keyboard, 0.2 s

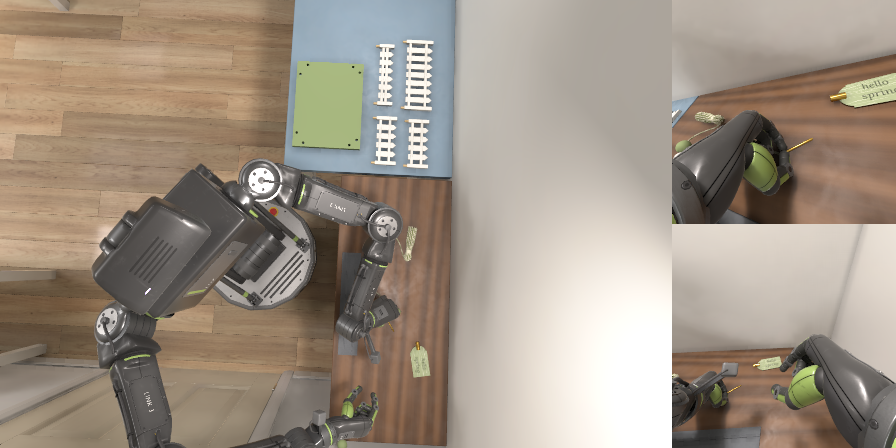R 81 1081 -331, 34 76 55, 91 -13 -38, 12, tips 15 28 124, 15 66 126, 6 43 74, -10 41 66, -21 39 59. L 161 1267 -155, 11 98 -18, -88 1 -48, 0, tips 18 -38 106, 19 -52 108, 7 -45 64, -10 -42 58, -22 -41 52. Base. Camera 1263, 0 99 11, 100 0 0

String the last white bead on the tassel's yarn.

L> middle 0 0 -2 ring -1 -1 -2
